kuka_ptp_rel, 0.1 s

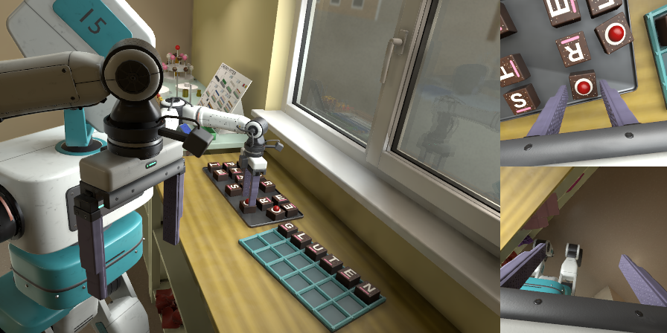R joints 155 28 -125 83 -37 102 -137, 401 -183 369, 0 0 -100, 0 -100 0, 128. L joints 88 124 -87 117 -88 91 42, 188 566 55, 0 0 -100, 76 -65 1, 56. Torso joints 276. Base. Camera 717 -503 726, -41 81 -42, 87 49 10

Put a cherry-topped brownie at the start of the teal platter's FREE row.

L: PTP_REL {A1 -0.14, A2 0.05, A3 -0.55, A4 0.06, A5 -0.24, A6 -0.64, A7 -0.01}
